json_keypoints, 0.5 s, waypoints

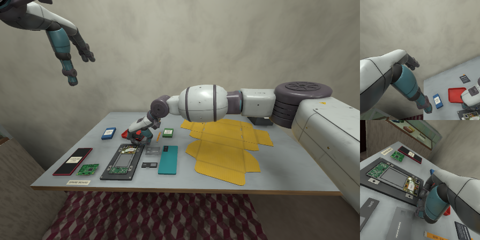R 756 124 816, 2 6 -100, 28 96 6, 2, tips 24 42 133, 27 75 135, 9 54 92. L 731 247 1190, 35 2 -94, -94 0 -35, 119, tips 22 14 152, 30 -130 154, 6 -130 154. Base. Camera 268 -13 1248, 84 -12 -52, -14 -99 0
{"right": {"points": [754.3, 117.0, 935.6, 753.3, 113.1, 815.2, 759.4, 134.3, 816.4], "thumb": [24.4, 41.7, 133.5], "index": [26.6, 74.6, 135.3], "middle": [8.9, 53.9, 92.0]}, "left": {"points": [690.0, 244.0, 1302.7, 666.2, 246.9, 1166.2, 796.7, 246.3, 1214.1], "thumb": [21.5, 13.6, 151.9], "index": [29.9, -129.6, 153.6], "middle": [5.8, -130.1, 154.5]}, "base": [0.0, 0.0, 0.000]}

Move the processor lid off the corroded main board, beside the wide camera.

{"right": {"points": [742.5, 144.0, 960.8, 741.8, 139.7, 840.4, 746.6, 161.2, 841.6], "thumb": [24.5, 41.8, 133.5], "index": [26.5, 74.6, 135.2], "middle": [8.9, 54.3, 91.7]}, "base": [0.0, 0.1, 0.000]}
